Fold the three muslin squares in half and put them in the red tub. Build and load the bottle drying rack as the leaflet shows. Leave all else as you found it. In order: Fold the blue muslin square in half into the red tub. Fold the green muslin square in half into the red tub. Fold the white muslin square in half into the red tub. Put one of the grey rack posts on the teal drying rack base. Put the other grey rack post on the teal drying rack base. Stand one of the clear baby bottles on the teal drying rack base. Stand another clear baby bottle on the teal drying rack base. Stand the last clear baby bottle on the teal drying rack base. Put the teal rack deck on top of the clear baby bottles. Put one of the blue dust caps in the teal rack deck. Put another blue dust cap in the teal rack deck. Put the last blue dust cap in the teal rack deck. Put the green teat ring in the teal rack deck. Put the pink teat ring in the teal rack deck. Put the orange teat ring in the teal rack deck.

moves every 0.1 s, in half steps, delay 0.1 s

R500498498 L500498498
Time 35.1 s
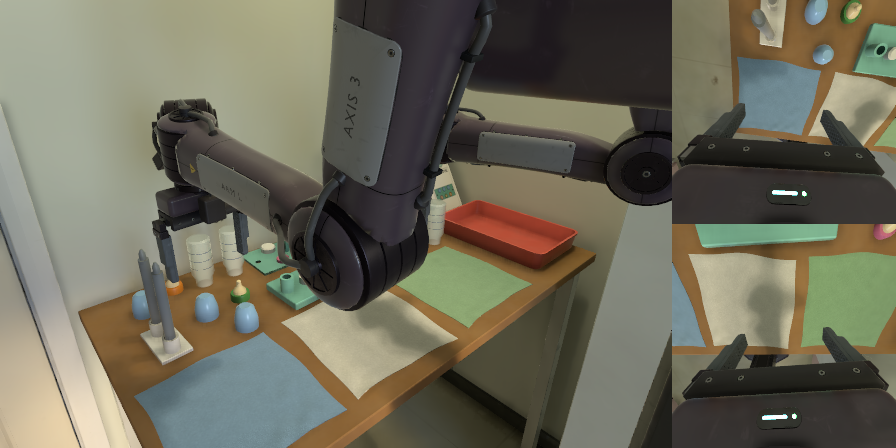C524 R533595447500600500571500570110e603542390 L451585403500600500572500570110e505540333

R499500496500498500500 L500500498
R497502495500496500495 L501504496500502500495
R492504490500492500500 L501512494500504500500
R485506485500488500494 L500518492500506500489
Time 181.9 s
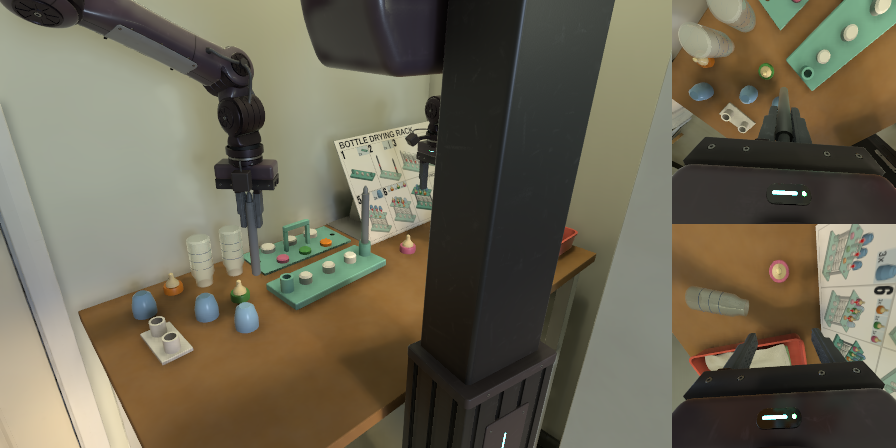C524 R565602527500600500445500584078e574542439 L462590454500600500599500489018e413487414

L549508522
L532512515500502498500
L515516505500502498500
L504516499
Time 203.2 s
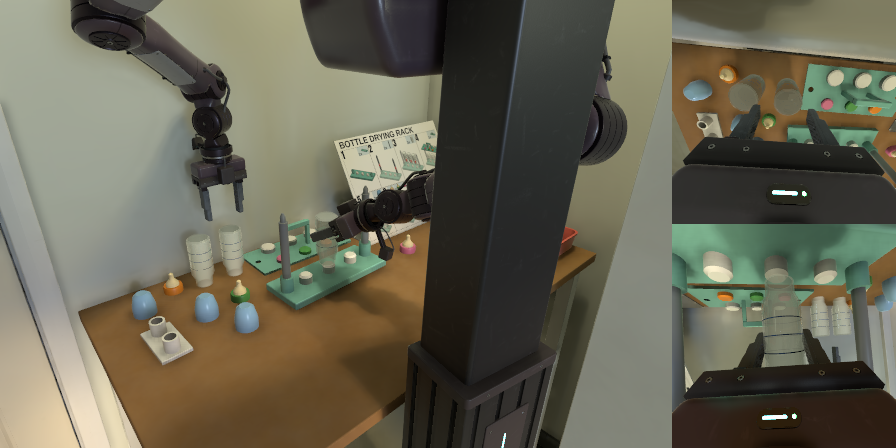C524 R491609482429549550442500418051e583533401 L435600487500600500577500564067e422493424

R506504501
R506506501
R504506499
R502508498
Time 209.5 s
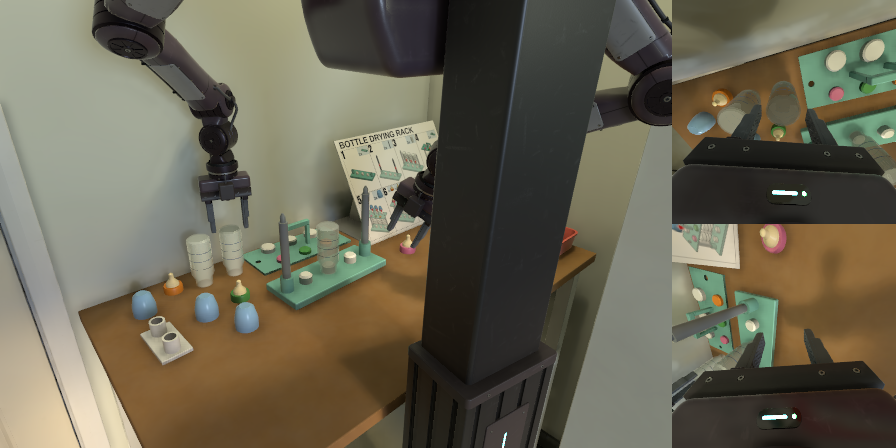C524 R538611479468592522579538452056e625522424 L437609488500600500594500534064e427497428

R517502506502468488500e512496541 L502508498
R519502506504468489497 L500508498
R519502506504470489500 L501506496
R517500506504468491500 L501506496
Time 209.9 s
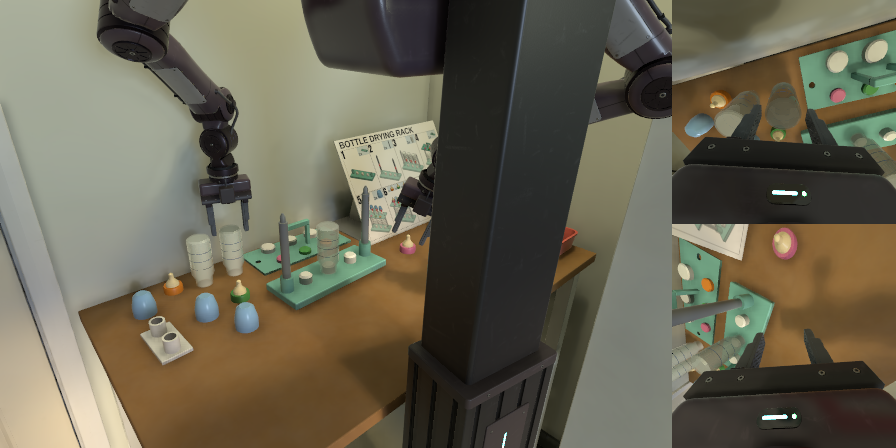C524 R542612481472594517591532473056e628520432 L437611488500600500594500534064e428498429

R522502513504466489500 L500508498
R530506521502468488500 L505508507
R533506527502468488500 L509510514
R508506510498500502500 L507500514 B500500500
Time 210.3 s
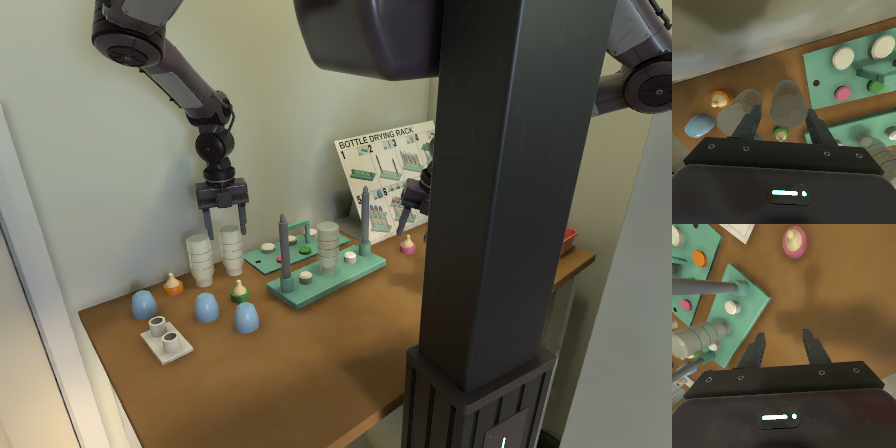C524 R543611479474596515596527492053e628520435 L436613486500600501594499534064e430499430

hold
hold
R510504512
L505502507
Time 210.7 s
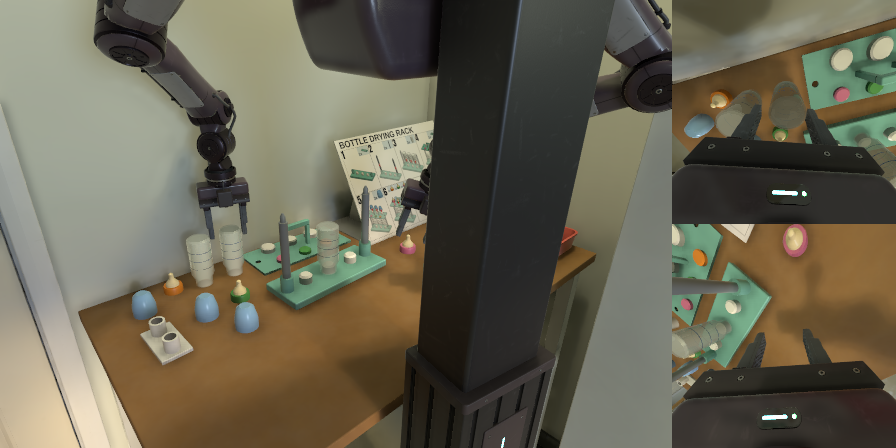C524 R543611479474595514596528491053e628520435 L436612487500600501594500534064e429499429

R504502509
R504502509500500502500e493508486
Re488510477
R504502503498500500500e488510477
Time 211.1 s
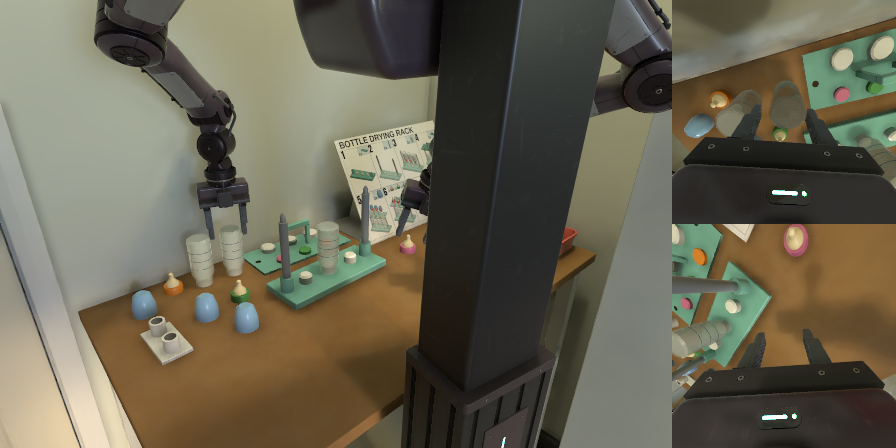C524 R543612480473595514596528492053e628520434 L436612487500600500594500534064e429499429

hold
hold
hold
hold
